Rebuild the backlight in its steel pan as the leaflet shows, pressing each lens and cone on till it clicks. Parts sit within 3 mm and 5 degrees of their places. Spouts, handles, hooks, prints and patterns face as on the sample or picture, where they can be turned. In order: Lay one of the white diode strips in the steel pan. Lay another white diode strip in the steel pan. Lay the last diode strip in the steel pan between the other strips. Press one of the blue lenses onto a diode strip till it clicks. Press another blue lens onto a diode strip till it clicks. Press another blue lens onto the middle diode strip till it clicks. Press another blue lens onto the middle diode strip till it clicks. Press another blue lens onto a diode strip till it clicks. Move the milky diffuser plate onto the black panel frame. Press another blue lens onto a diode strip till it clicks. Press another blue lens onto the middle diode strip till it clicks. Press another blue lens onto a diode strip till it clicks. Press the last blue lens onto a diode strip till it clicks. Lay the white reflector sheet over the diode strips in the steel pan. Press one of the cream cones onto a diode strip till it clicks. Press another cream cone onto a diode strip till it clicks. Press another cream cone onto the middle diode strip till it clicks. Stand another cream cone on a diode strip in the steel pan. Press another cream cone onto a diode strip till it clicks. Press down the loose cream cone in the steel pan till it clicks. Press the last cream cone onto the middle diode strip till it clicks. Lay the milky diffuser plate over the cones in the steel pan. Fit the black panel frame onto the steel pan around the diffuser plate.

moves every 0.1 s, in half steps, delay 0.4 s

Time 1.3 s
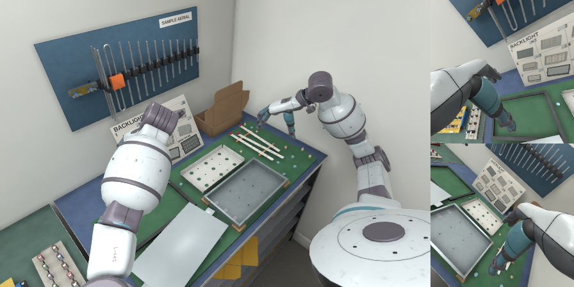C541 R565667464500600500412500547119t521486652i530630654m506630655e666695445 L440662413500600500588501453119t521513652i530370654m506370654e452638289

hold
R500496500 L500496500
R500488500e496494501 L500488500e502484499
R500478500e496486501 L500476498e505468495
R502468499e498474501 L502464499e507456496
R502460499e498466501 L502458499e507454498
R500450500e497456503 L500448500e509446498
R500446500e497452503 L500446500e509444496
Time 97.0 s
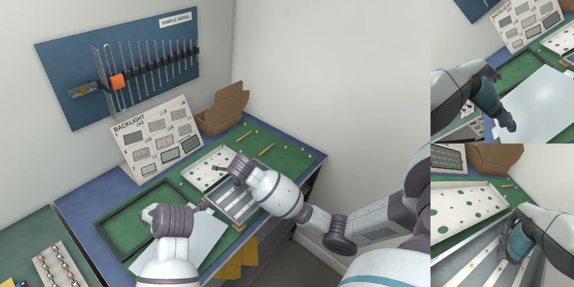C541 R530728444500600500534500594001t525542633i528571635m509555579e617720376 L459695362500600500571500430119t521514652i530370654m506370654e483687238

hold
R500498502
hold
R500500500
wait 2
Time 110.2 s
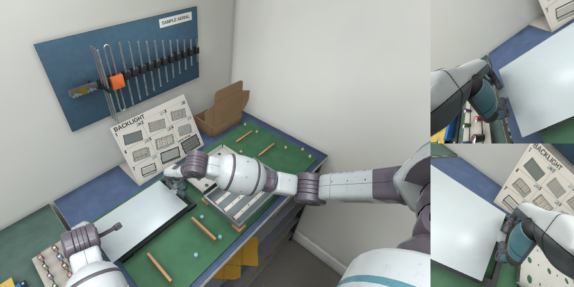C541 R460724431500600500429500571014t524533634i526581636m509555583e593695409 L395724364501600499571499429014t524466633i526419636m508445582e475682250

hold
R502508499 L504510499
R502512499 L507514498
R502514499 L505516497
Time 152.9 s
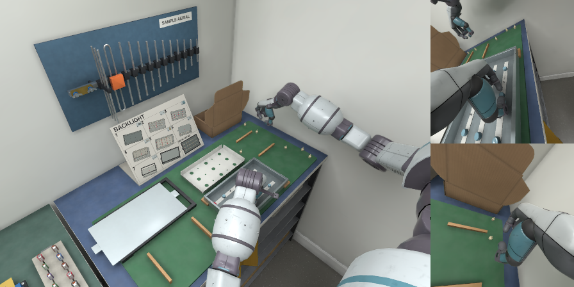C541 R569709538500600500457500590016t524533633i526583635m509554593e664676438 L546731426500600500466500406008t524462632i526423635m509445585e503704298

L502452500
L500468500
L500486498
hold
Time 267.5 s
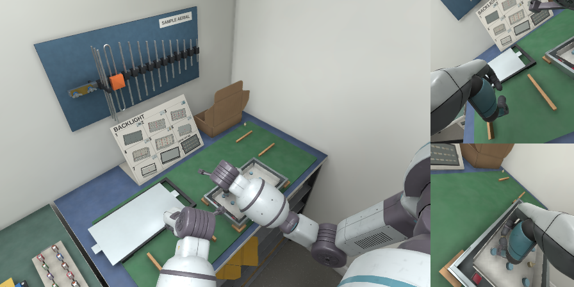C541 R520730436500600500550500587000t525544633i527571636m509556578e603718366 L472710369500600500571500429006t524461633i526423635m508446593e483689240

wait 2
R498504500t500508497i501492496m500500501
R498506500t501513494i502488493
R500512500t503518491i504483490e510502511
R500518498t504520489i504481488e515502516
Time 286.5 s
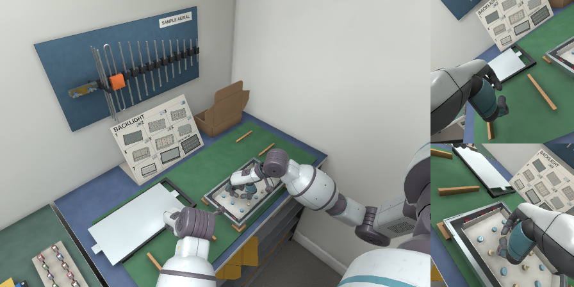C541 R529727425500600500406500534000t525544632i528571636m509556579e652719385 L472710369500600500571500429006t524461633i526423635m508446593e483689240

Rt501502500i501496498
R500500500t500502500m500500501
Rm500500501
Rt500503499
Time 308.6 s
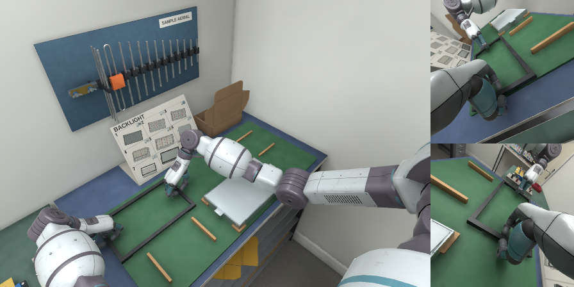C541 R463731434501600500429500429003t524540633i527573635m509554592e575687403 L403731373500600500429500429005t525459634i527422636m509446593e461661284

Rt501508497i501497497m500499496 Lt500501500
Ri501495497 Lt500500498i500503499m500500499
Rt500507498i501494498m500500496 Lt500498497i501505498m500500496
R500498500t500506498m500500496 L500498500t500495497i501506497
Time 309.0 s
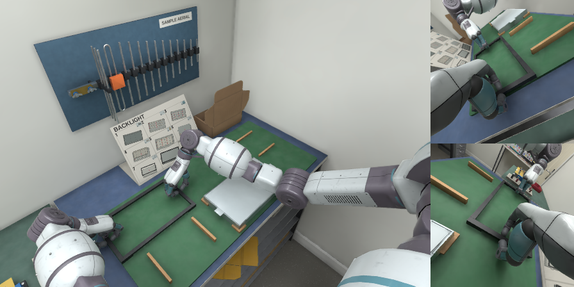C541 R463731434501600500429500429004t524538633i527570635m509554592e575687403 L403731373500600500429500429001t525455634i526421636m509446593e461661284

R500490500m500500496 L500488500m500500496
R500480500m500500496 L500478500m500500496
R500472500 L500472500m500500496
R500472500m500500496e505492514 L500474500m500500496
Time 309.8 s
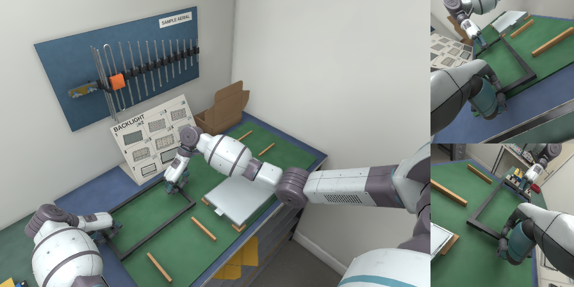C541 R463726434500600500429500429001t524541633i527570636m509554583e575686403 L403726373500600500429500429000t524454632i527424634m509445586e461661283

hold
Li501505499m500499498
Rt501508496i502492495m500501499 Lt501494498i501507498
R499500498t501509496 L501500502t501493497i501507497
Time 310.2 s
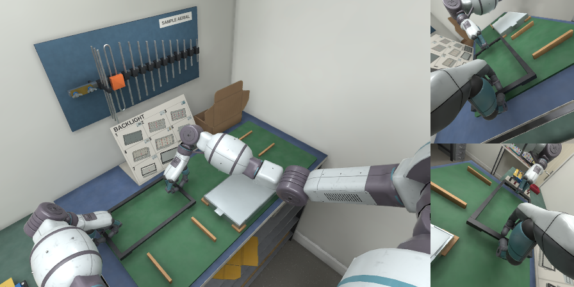C541 R463725434501600500429500429001t524541633i527570636m509554580e575686405 L403725373500600500429500429000t524454632i527424634m509445581e460660282

R497500497t501510496i502490495 L501500502t501492497i501508497
Ri501491495
R499500498
hold
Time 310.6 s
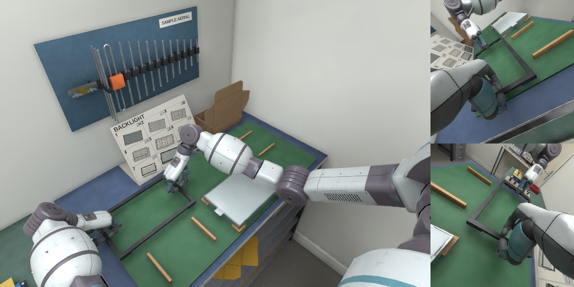C541 R463725434501600500429500429002t524541633i528570635m509555579e575686405 L403725373500600500429500429000t524454633i527424635m509444579e460660282

hold
R502486499e511496515 L507486504
R512474503e523494530 L515474506
R534468511e547498544 L538468511
R560474515e571502555 L564472518e501510463
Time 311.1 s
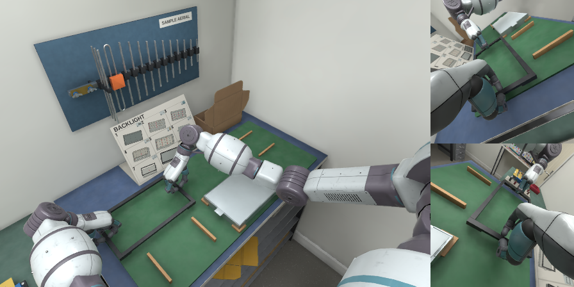C541 R463725434501600500429500429002t524540634i527569636m509556578e575686405 L403725374500600500429500429000t524455633i527425635m509444579e460660283

R581484522e595504567 L584484525e506518460
R593492525e603506560 L594490529
R601502527e599516541 L602502529
R598502528 L600500531
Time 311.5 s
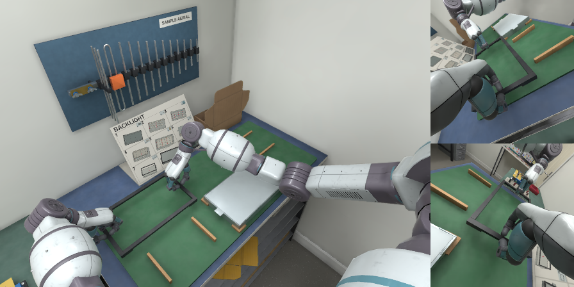C541 R466720435501600501429501429002t524540634i527569635m509556578e580685411 L406720375500600500429500429000t524455633i527425635m509444579e460660279

R596498528 L600498531
R599500526498498500500 L600500529
R598500528 L602500531
R598500530 L602500531
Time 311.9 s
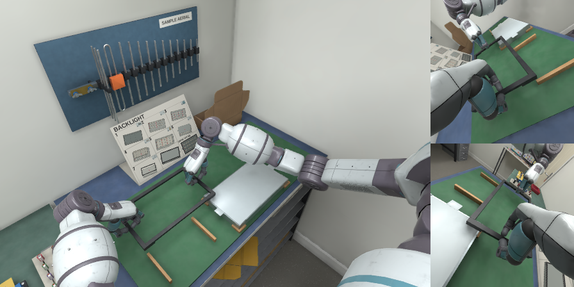C541 R486719441500600501429501430002t524540634i527569635m509556578e602687423 L426719380499600499429499429000t524455633i527425635m509444579e462665271

R598500528 L602500531500500498500
R598500528 L602500531e513518507
R598500528 L600500531e512516511
R598500528 L600500531500500498500
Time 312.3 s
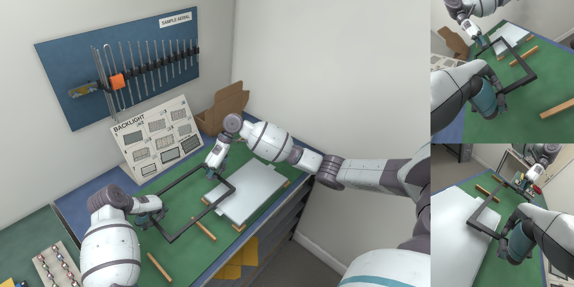C541 R507719447500600501429500429002t524540634i527569635m509556578e621691426 L448719387499600500429499429000t524455633i527426635m509444579e465671268

R600502529 L602502529
R600500529 L602500531
R598500528 L600500531
R594500527 L596502530
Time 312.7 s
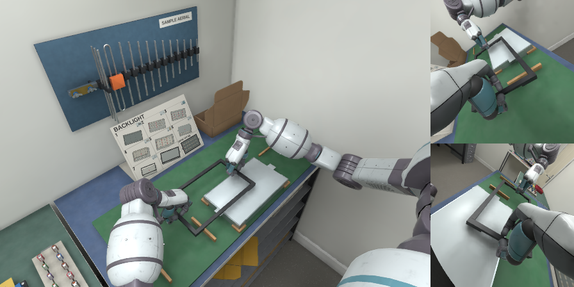C541 R528718454500600501429500429002t524540634i527569635m509556578e640691428 L469718394499600500429499429000t524455633i527426635m509444579e468675269

R584500525e562490492 L584500527
R569500521e549492494 L570500523
R548500514 L550500516
R531500510 L533502510
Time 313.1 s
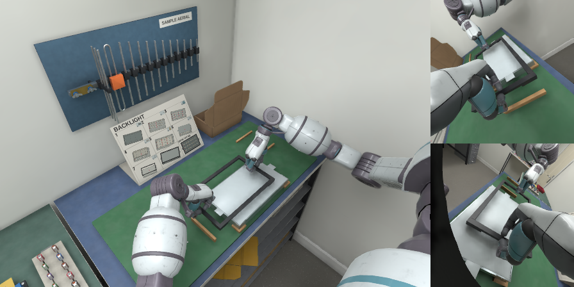C541 R550719460500600501429500429002t524540634i527569635m509556578e659689429 L491719400500600500430500429000t524455633i527426635m509444579e472680274

R514500503 L515500506
hold
hold
hold
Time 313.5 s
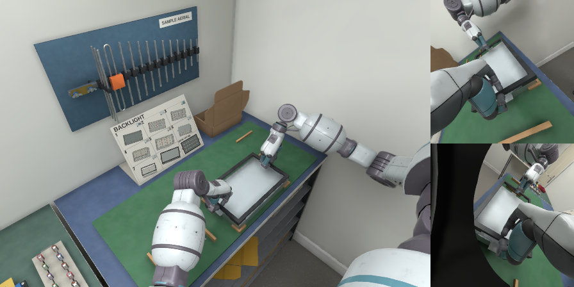C541 R566719465500600500430500429002t524540634i527569635m509556578e671687427 L507719405500600500430500429000t524455633i527426635m509444579e475684280

R494504501 L493508504
R490512500 L488518505
R492516500498502500500 L491524504500502500500
R494516501 L495522503
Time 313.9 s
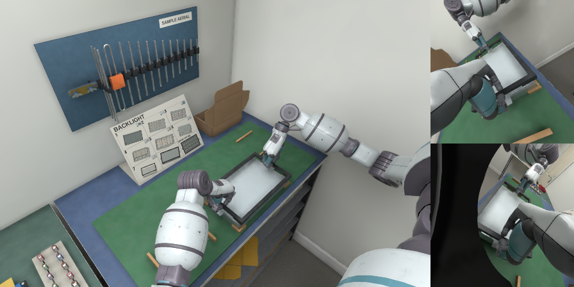C541 R568719465500600500430500429002t524540634i527569635m509556578e673686427 L509719405500600500430500429000t524455633i527426635m509444579e476684280

R496514499 L497518503
R499510498 L498514501
R499506498
hold
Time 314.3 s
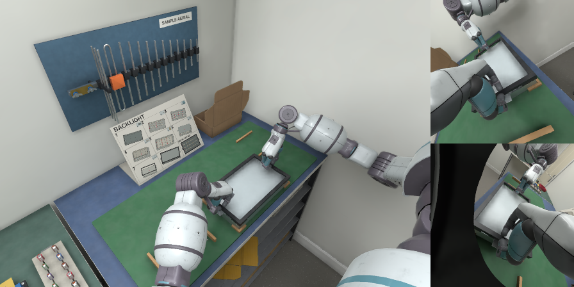C541 R567721466501600499429500430002t524540634i527569635m509556578e672687427 L507723406500600500429500429000t524455633i527426635m509444579e476685280

hold
R496498499
Rt501509497i501494497 Lt501493497i501505498
Rt500503499i500498499 Lt500498499i500502499
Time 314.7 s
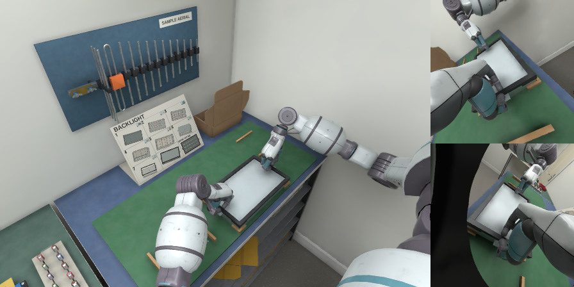C541 R567723466501600500429500430002t524540634i527569635m509556578e672688426 L507725406500600500429500430000t525455633i527426635m509444579e477686280

Rt500499500i500501500 Lt500501500i500499500
hold
Rt500499500i500502500 Li500499500
Rt500499500i500502500 Lt500501500i500499500
Rt500497499i499503500 Lt500503500i499496500
Rt500494499i499508500m500499504 Lt500505500i499495500
Rt500496499m500498508 Li499495500
Rt500499500i499505500m500499510 Lt500501500
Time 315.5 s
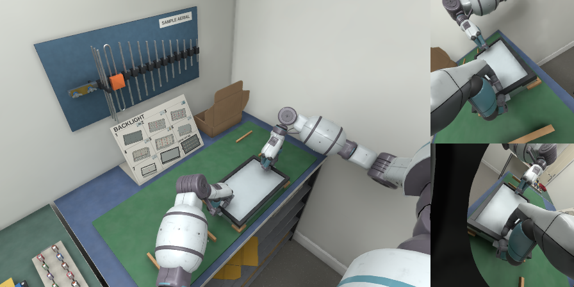C541 R566723465500600500429500430004t524538634i527570635m509556578e671688426 L507725406500600500429500430002t524457634i527424635m509444579e477686280

Rt500503500m500500509 Li500498500
Rt500504500i500501500
Rm500500504
hold
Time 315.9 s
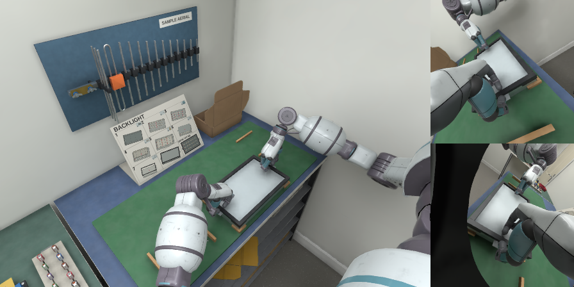C541 R566723465500600500429500430012t524533633i526577635m509554582e671688426 L507725406500600500429500430009t524461634i526420635m509444579e477686280

Lt500502500m500501514
R501500502 Lt500501499
R503500505 L503500503t500498499i500502500m500500509
R504500507500498500500 L505500503500498500500t500495498i500505499m500500498
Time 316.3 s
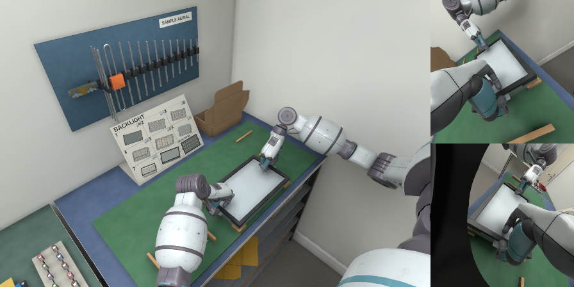C541 R566723465500600500429500430010t524537633i526579635m509554592e671688426 L507725406500600500429500430009t524461634i526419635m509444579e477686280

Lt501495498i501505498
Lt500503501i500500501m499500502
R500500500 Lt500505501
Rt500502500i500497500 Lt500504501i500501501m500500504
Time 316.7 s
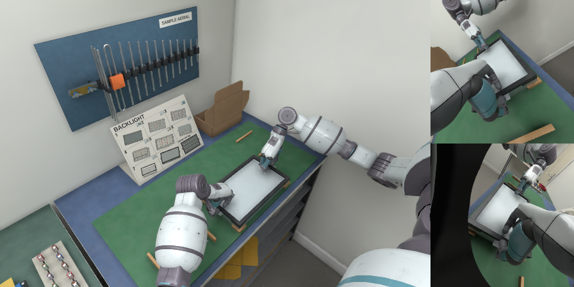C541 R566723466500600500429500430009t524537633i526579635m509554593e671688427 L507725406500600500429500430009t524461633i526419635m509446592e477686280

Rt500504500i500495500 Li500504500
Li501505500
Rt500503500i501495500 Li500504500
Rt500503500i501495500 Li500504500
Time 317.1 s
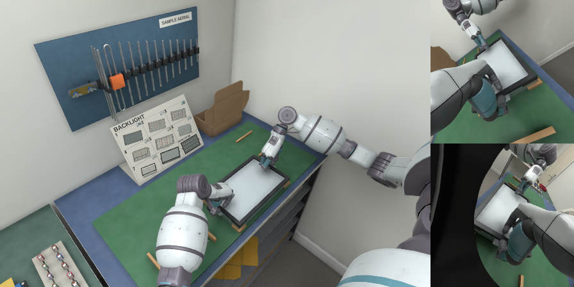C541 R567723467500600500430500429009t524537633i526579635m509554593e671687427 L508725406500600500430500429007t525461633i526422635m508446592e477686280

Rt500503500i501495500 Li500504500
Rt500504500i499500500 Lt500499500i500500501
Rt500500499i500498499 Lt500497499i500501499m500500499
Rt501502498i501496498m500500498 Lt500495498i501503498m500500496
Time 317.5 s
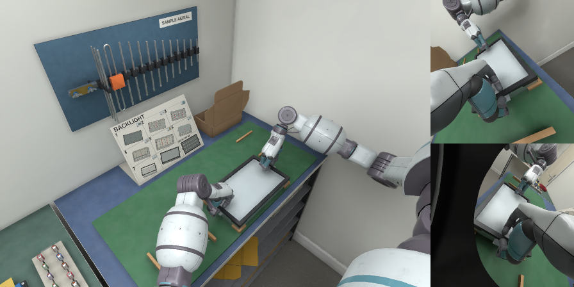C541 R567723467500600500430500429003t524541633i527574635m509554593e671687427 L508725406500600500430500429007t525463633i527426635m509446593e477686280

Rt501504497i501493496m500499496 Lt500494498i501505497
Rt501505497 Lm500500496
Rt500506498i501493497m500500496 Lt500495499i501506498m500500496
Rm500500496 Lm500500496
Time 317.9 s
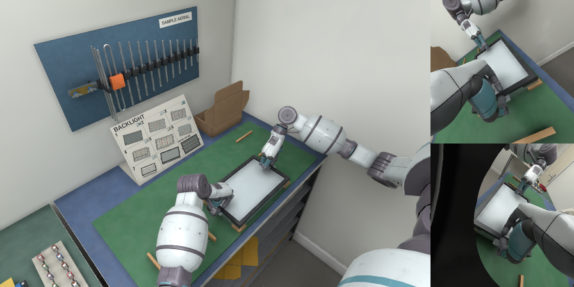C541 R567723466500600500430500429000t524543634i527572636m509554593e671687427 L508725406500600500430500429004t525461633i527428635m509446592e477686280

R500500500m500500496 Lm500500496
Rt501506497m500500496 Lm500500496
Li501506497m500500496
Rm500500496 Lm500500496
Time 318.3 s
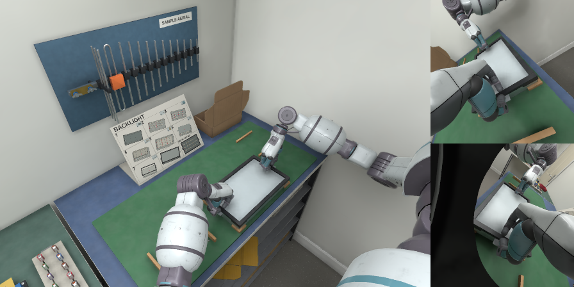C541 R567723466500600500430500429000t524543633i527572636m509554588e671687427 L508725406500600500430500429001t524459632i527429635m509446587e477686280

hold
Lm500499498
Rm500501498 L498502500
hold
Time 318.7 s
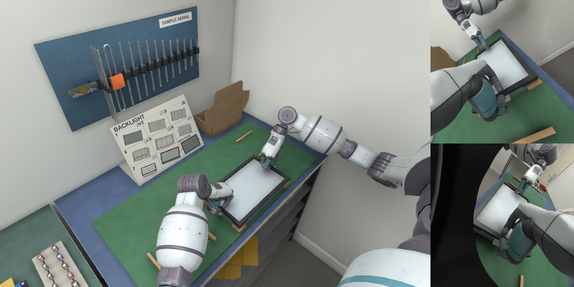C541 R567723466501600500430500429000t524543633i527572636m509554583e671687427 L508725406500600500430500429001t524458633i527429635m509446582e477686280

R498500501 L498504501
Rm500501499 L496504501
R498500501
R499502498 L497504497
R499502496 L499504496
R503502497 L501504494
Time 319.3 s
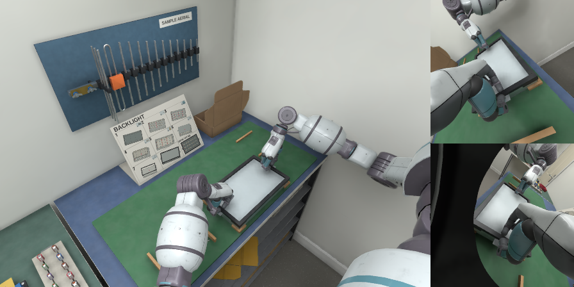C541 R567723466501600500430500429000t524543633i527572636m509555579e671687427 L508725406500600500430500429002t524459633i527429635m509445579e477686280

R504502499 L503504497
R506502501 L504504499
R505502503 L504504501
R505502505 L503504505
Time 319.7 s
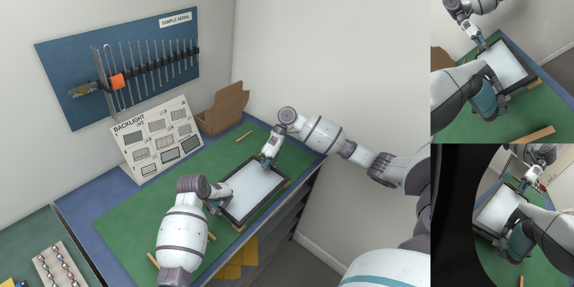C541 R566723466500600500430500429001t524542633i527571636m509555578e671687427 L507725406500600500430500429002t524458632i527429635m509445579e477686280

R502502507 L501504504
R499502506 L497504503
R497502505 L495504503
R495502503 L494504501
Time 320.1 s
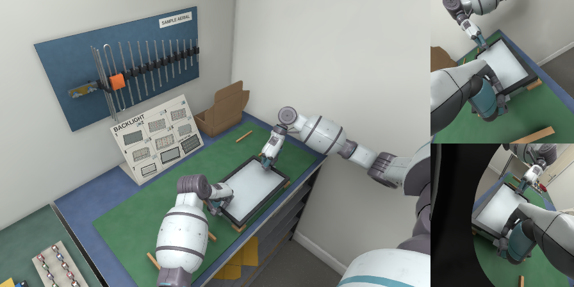C541 R567723466500600500430500429001t524542633i527571636m509555578e671687427 L508725406500600500430500429002t524458632i527429635m509445579e477686280

R498502500
R499504498 L497506497
R500504498 L499506498
R502506500 L500508498
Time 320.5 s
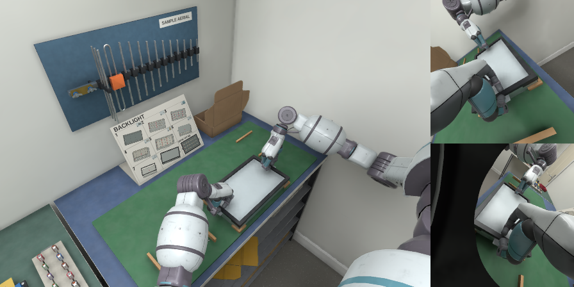C541 R567723467500600499430500429001t524542633i527571636m509555578e671687427 L508725407500600500430500429002t524459632i527429635m509445579e477686281

hold
hold
L500508500
hold
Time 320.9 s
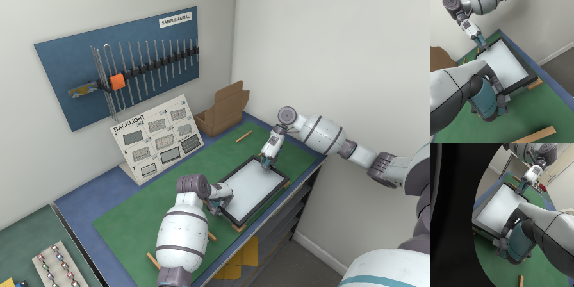C541 R566723466500600500430500429001t524542633i527571636m509555578e671687427 L507725406500600500430500429002t524459632i527429635m509445579e477686280

hold
R501502502 L500504500
R501498502t500504498i501494497 L500502500t501496499i501504499
Rt500501499i500498499 Lt500499500i500501500
Rt500499500i500501500 L498502500t500501500i500500499
Li500499500
